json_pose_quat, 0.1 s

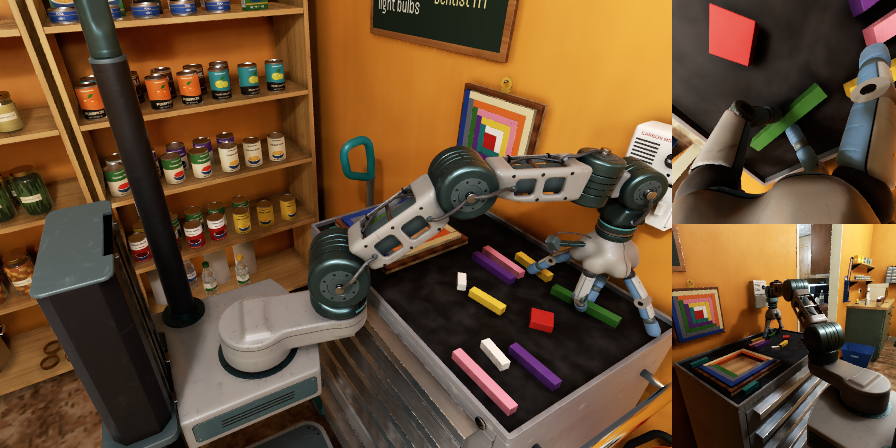R 673 -236 982, 0 0 -100, 97 23 0, 15, tips 0 -17 157, 115 0 145, 0 17 157, -116 0 145. Base. Camera -34 -585 1567, 35 77 -54, 90 -43 -2
{"arm": {"position": [0.673, -0.236, 0.982], "rotation": [0.001, -0.620, -0.785, 0.000], "gripper": 0.015, "thumb": [0.000, -0.017, 0.157], "index": [0.115, 0.000, 0.145], "middle": [0.000, 0.017, 0.157], "ring": [-0.116, 0.000, 0.145]}, "base": [0.000, 0.000, 0.000]}

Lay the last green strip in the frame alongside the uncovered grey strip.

{"arm": {"position": [0.673, -0.235, 0.997], "gripper": 0.000, "thumb": [0.000, -0.016, 0.157], "index": [0.115, 0.000, 0.146], "middle": [0.000, 0.015, 0.156], "ring": [-0.115, 0.000, 0.145]}}
